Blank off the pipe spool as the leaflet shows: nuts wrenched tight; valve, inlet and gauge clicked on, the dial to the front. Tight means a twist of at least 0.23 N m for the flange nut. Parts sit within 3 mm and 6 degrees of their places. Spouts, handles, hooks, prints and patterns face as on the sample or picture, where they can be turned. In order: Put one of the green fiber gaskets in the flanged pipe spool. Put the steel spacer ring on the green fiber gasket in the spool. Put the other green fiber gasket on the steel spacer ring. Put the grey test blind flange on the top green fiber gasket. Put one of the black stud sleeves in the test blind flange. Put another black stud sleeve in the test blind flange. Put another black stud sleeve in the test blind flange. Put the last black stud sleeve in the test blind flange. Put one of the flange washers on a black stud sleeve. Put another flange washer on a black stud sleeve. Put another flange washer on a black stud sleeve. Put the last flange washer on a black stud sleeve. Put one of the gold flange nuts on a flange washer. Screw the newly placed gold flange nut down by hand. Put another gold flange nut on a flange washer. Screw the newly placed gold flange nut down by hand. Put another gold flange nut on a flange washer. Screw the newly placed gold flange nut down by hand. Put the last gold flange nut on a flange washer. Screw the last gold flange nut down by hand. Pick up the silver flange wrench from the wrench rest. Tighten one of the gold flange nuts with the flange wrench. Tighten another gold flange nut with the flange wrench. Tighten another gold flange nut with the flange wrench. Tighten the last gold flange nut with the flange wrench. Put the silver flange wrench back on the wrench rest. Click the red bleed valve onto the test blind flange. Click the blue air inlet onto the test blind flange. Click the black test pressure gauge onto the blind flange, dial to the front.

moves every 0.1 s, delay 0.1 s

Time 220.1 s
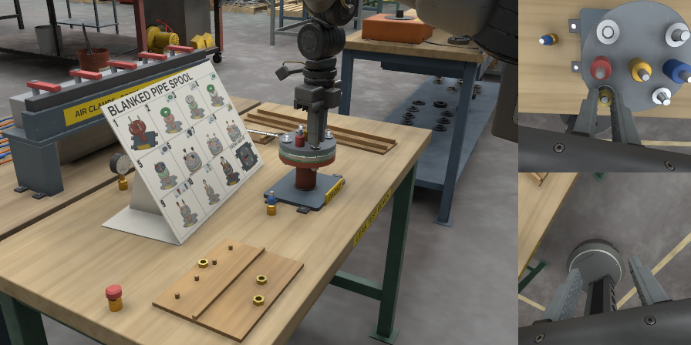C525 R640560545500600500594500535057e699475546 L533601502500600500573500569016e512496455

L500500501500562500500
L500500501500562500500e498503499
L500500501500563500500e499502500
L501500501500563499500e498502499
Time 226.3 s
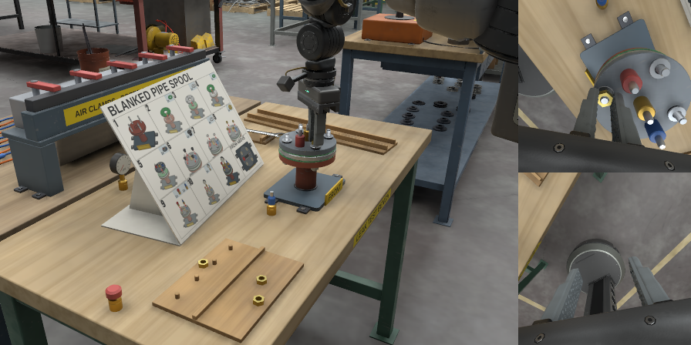C525 R640560545500600500594500535057e699475546 L532601502500600500478500598016e509501454

L500500500500561500500e505491502
L500500500500562500500
L500500500500561500500e500500500
L500500500501561500500
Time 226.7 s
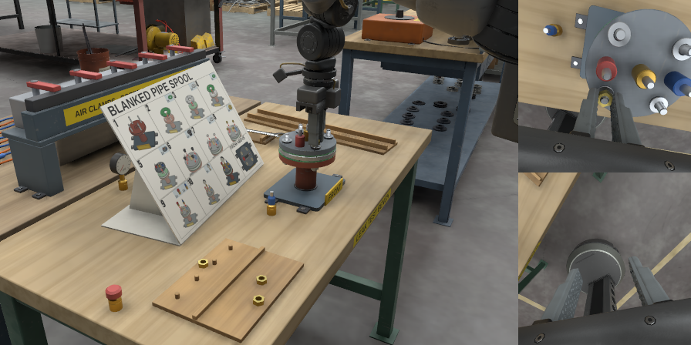C525 R640560545500600500594500535057e699475546 L532601502500600500560500580016e511497455

L500500500500561500500e498502499
L500500500500561500500e498503499
L500500500500560500500e498502499
L500500500500561500500e499500499
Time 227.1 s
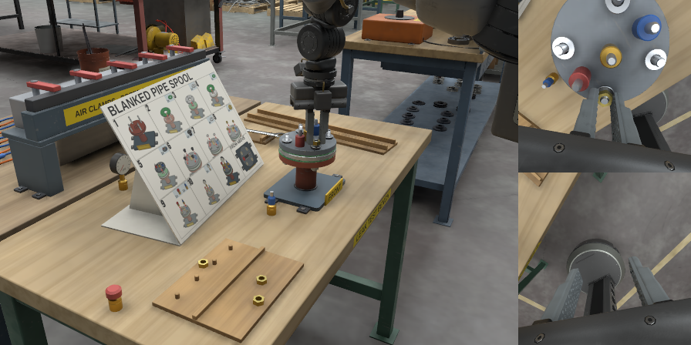C525 R640560545500600500594500535057e699475546 L532601502500600500600500505016e511497455

L500500500500561500500
L500500500500561500500e500500500
L500500500500562500500
L500500500500561499500e498502499
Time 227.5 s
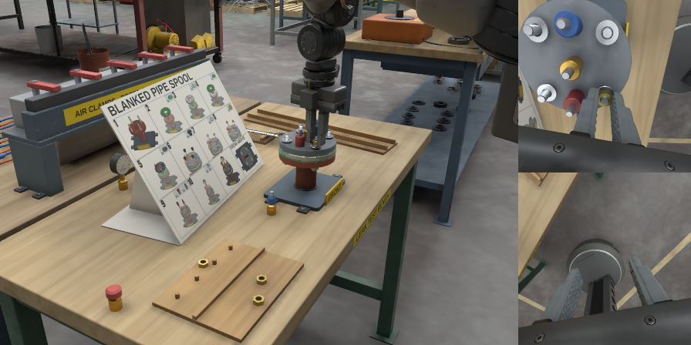C525 R640560545500600500594500535057e699475546 L532602502500600500568500427016e512497455

L500500500500561500500
L500500500500562500500
L500500500500558500500
L500500500500537500500
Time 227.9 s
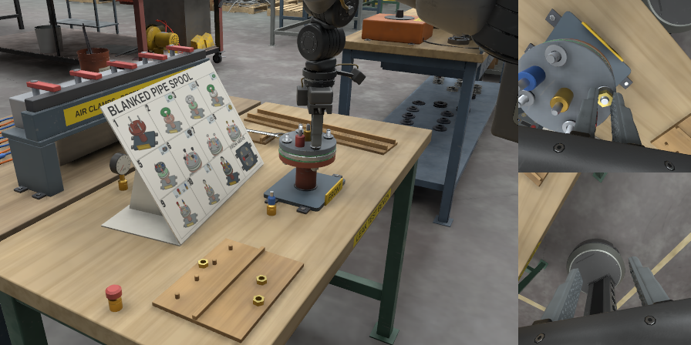C525 R640560545500600500594500535057e699475546 L532602502500600500488500401016e513495456

L500500500500515500500
hold
hold
hold
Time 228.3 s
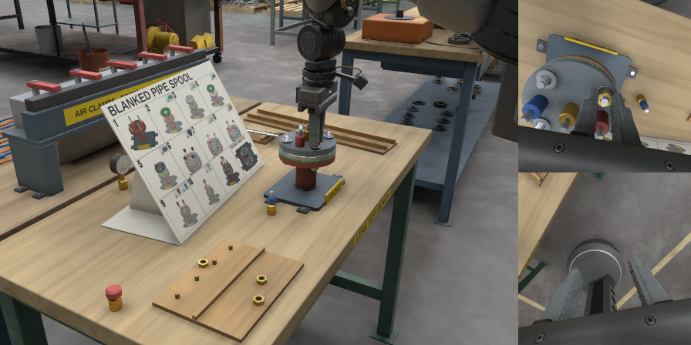C525 R640560545500600500594500535057e699475546 L532602502500600500456500410016e514493456

L500500500500500500510
L500500500500500500507
hold
hold
L500500500500487500500
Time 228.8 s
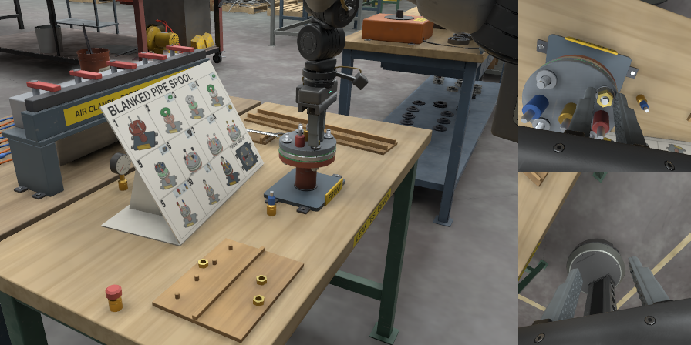C525 R640560545500600500594500535057e699475546 L532602502500600500456500410023e514493456

L500500500500463500500
L500500500500446500500
L500500499500440500500
L500500500500439500500
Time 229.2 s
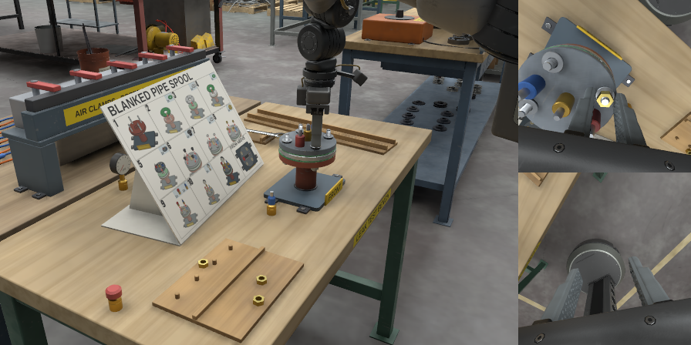C525 R640560545500600500594500535057e699475546 L533602502500600500498500400023e512496456

L500500500500439500500
L500500500500439500500
L500500499500438500500
L500500499500440500500
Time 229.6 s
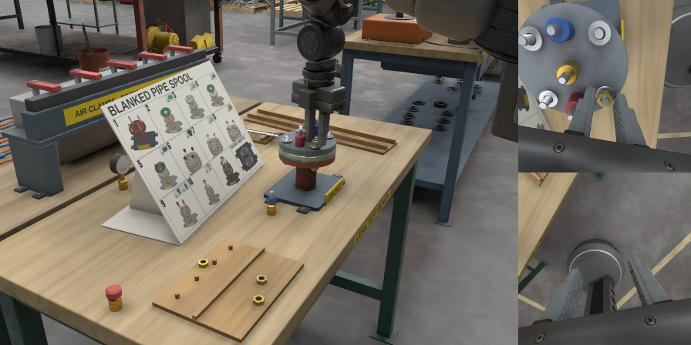C525 R640560545500600500594500535057e699475546 L533602502500600500576500435023e509502454

L500500500500439500500
L500500500500439500500e498509499
L500500500500439500500e501503501
L500499500500439500500e500501500
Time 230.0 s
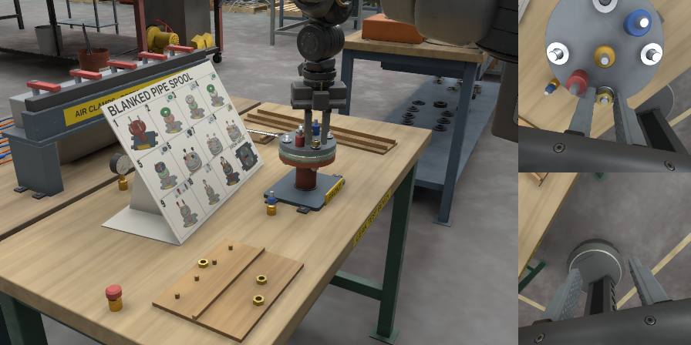C525 R640560545500600500594500535057e699476546 L532602502500600500599500516023e506508453

L501500500500438500500e501502501
L500501499500438500500e500501500
L500500500500440500500e500499500
L500499500500440500500e500499500
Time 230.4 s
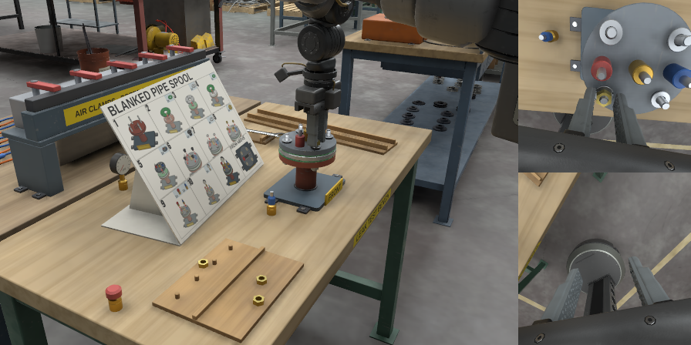C525 R640560545500600500594500535057e699476546 L533602502500600500551500586023e506508453

L500499500500439500500e500500500
L500500499499438500500e501499501
L500500499499438500500
L500500500500439500500e500500500
